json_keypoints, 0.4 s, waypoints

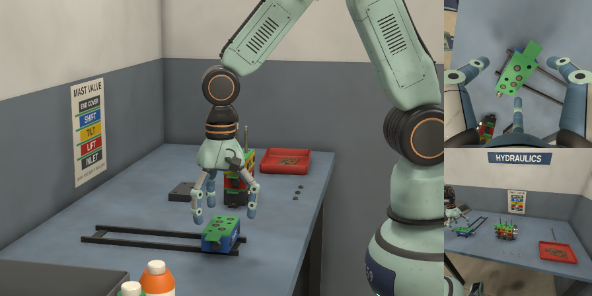R 360 -37 89, 0 0 -100, 93 -38 0, 107, tips 0 -61 147, 53 31 147, -53 31 147. Base. Camera 583 1232 505, -17 -96 -22, -98 17 0
{"arm": {"points": [360.4, -36.9, 209.4, 301.4, -12.8, 89.6, 418.8, -60.6, 89.2], "thumb": [0.0, -61.3, 146.6], "index": [53.3, 31.1, 146.6], "middle": [-53.0, 30.7, 146.6]}, "base": [0.0, 0.0, 0.000]}

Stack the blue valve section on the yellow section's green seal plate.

{"arm": {"points": [370.7, -68.3, 178.1, 312.5, -44.6, 57.8, 429.5, -93.5, 58.4], "thumb": [0.0, -61.9, 146.6], "index": [52.9, 31.1, 146.9], "middle": [-52.9, 31.0, 147.0]}, "base": [-0.1, 0.1, 0.000]}
